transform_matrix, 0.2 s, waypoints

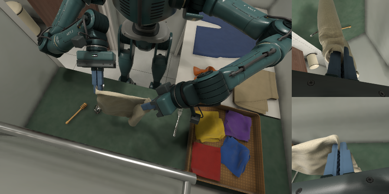R 484 -79 1118, 86 14 -49, 16 -99 -1, 2. L 507 87 1108, 9 -65 -76, 73 -47 49, 2. Base. Camera 638 89 1530, -36 -2 -93, -17 99 5
right matrix: 0.486 0.158 0.859 0.484 0.069 -0.987 0.143 -0.079 0.871 -0.011 -0.491 1.118; gripper: 0.002
left matrix: 0.677 0.731 0.090 0.507 0.598 -0.474 -0.647 0.087 -0.430 0.491 -0.758 1.108; gripper: 0.002
base: 0.000 0.000 0.000

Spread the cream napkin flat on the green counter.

right matrix: 0.486 0.157 0.860 0.484 0.068 -0.988 0.142 -0.079 0.871 -0.011 -0.490 1.118; gripper: 0.000
left matrix: 0.575 0.813 0.089 0.507 0.658 -0.394 -0.642 0.089 -0.487 0.428 -0.762 1.108; gripper: 0.000
